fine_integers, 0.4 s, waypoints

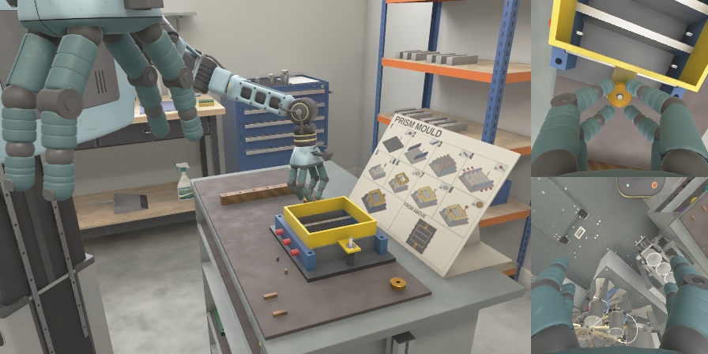R 426 -197 455, 0 0 -100, 0 100 0, 112, tips 19 -66 131, 19 66 131, -19 66 131, -19 -66 131. L 301 516 98, 13 -13 -98, -45 -89 6, 12, tips 18 14 131, 19 -14 131, -19 -14 131, -19 14 131. Base. Camera 657 -402 539, -43 82 -37, 89 46 -3
42629,-19668,45482,37,31398,-9,11170,1858,-6586,13115,1857,6570,13121,-1857,6570,13121,-1857,-6570,13121,30084,51617,9808,29555,-7019,2401,1153,1831,1419,13098,1857,-1354,13102,-1857,-1359,13073,-1857,1390,13117,0,0,0

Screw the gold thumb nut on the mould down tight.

42695,-19685,45447,37,31407,-1,11170,1858,-6583,13116,1857,6567,13123,-1857,6567,13123,-1857,-6567,13123,30096,51588,9942,28162,9624,1272,1197,1819,1374,13104,1857,-1345,13065,-1857,-1333,13090,-1857,1401,13080,2,1,0
